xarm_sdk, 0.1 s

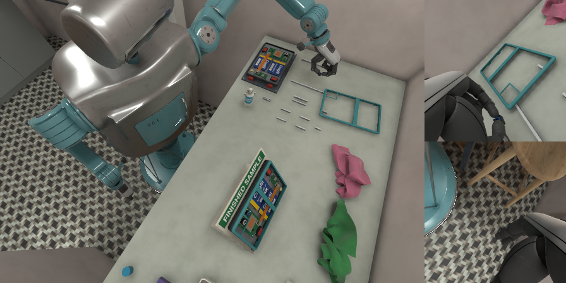R 92 -303 583, -58 -24 -78, 79 5 -61, 96, tips 15 -12 123, 21 106 124, 4 106 125. L 410 603 909, 4 2 -100, -95 -29 -5, 2, tips 18 -34 106, 19 -57 108, 7 -45 63. Base. Camera 568 -131 1544, -33 29 -90, 68 73 -2
right.set_servo_cartesian([91.8, -303.5, 582.9, -142.0, 9.3, 100.5])
right.set_gripper_position(850)
right.move_thumb(15.0, -12.0, 123.1)
right.move_index(21.2, 105.6, 124.3)
right.move_middle(4.1, 106.3, 125.3)
left.set_servo_cartesian([410.5, 603.4, 908.6, -177.4, 0.2, -72.8])
left.set_gripper_position(13)
left.move_thumb(17.8, -34.2, 106.4)
left.move_index(18.8, -56.8, 108.0)
left.move_middle(6.5, -44.7, 62.8)
base.move(0.0, 0.0, 0.0)

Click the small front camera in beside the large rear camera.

right.set_servo_cartesian([92.0, -303.9, 582.6, -142.0, 9.2, 100.5])
left.set_servo_cartesian([410.6, 602.4, 908.5, -177.4, 0.3, -72.8])
left.set_gripper_position(2)
left.move_thumb(18.2, -39.8, 103.9)
left.move_index(19.8, -50.9, 104.7)
left.move_middle(6.6, -44.8, 62.8)
base.move(-13.5, 40.6, 0.0)
